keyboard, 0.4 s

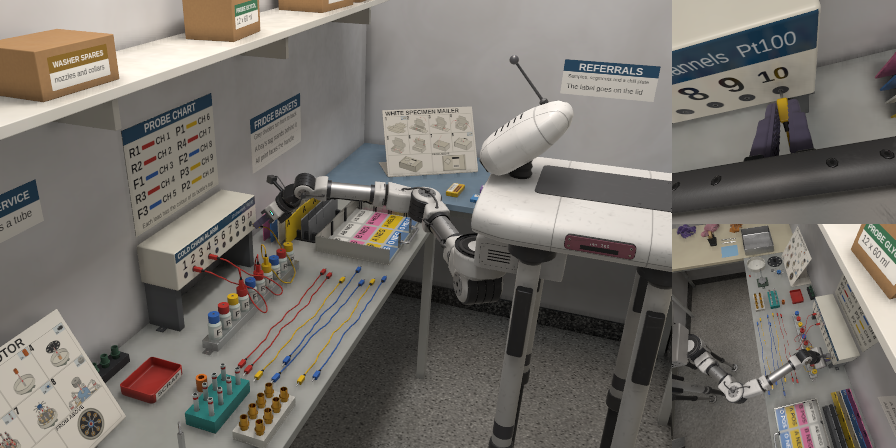R -244 906 1923, -68 68 28, 39 0 92, 11. Base. Camera 1934, 0 43 90, 100 0 0

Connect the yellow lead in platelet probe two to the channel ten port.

> a9 w4 x11
